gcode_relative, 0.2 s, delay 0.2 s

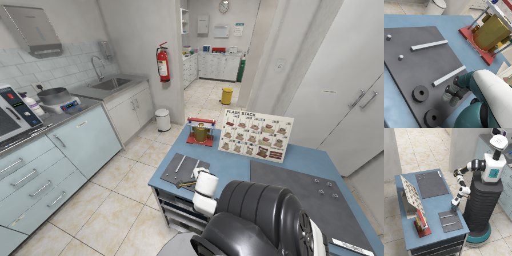R 241 -356 919, 0 0 -100, 71 -71 0, 40, tips 15 20 124, 24 74 125, 6 74 125, -10 40 66, -21 39 59. Base. Head -51 38. Camera 44 -72 1558, 50 -61 -62, -77 -63 0

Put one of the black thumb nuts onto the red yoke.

G91 G1 X0.6 Y0.3 Z-10.3 A0.0 B0.0 C0.0 S40.0
